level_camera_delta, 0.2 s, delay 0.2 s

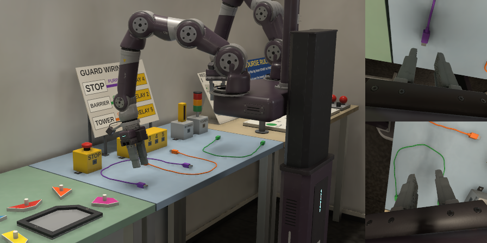R 151 398 2161, 0 98 -18, -99 3 17, 34. L -146 551 1721, 24 96 -15, 55 -1 84, 34. Base. Camera 640, 0 23 97, 100 -1 0

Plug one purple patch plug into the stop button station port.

R511527544526453502500 L499516500498501499500 B500500500
